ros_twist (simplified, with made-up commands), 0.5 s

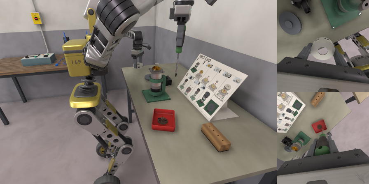R 374 -314 449, -1 0 -100, -50 -87 1, 32. L 297 197 189, 1 0 -100, -62 -79 0, 69. Base. Camera 118 -868 565, 14 86 -49, 98 -17 -2

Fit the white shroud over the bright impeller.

right_twist: {linear: {x: 0.000, y: 0.000, z: 0.000}, angular: {x: 0.00, y: 0.00, z: 0.00}}
right_gripper: {position: 0.023}
left_twist: {linear: {x: 0.072, y: -0.112, z: 0.167}, angular: {x: 0.00, y: 0.00, z: 0.00}}
left_gripper: {position: 0.059}
cmd_vel: {linear: {x: 0.000, y: 0.000}, angular: {z: 0.000}}
